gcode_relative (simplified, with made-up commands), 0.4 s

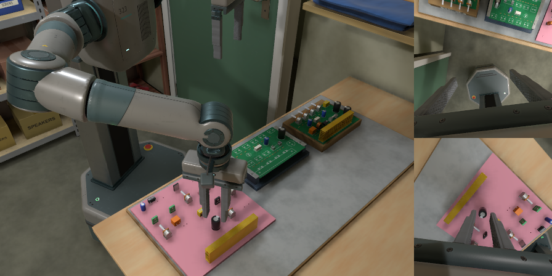R 655 -453 74, 0 0 -100, -99 -17 0, 33. L 472 -2 265, 0 0 -100, 0 -100 0, 128. Base. Camera 910 -940 753, -37 67 -64, 88 47 -2

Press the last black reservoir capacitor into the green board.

T1 G91 G1 X0.9 Y-0.1 Z-22.6 A0.0 B0.0 C-0.5 S33.3
